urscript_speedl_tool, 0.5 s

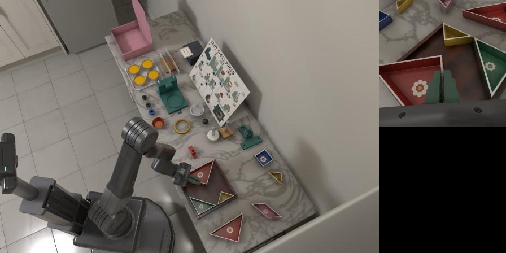R 6 1466 445, 78 60 -19, -29 7 -95, 4. Base. Camera 1549, -2 89 46, 100 2 0

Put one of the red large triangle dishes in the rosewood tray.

speedl(in_tool([-0.031, 0.003, 0.023, 0.01, 0.02, 0.07]), a=5)
rq_move(255)
set_base([0.000, 0.000, 0.000])
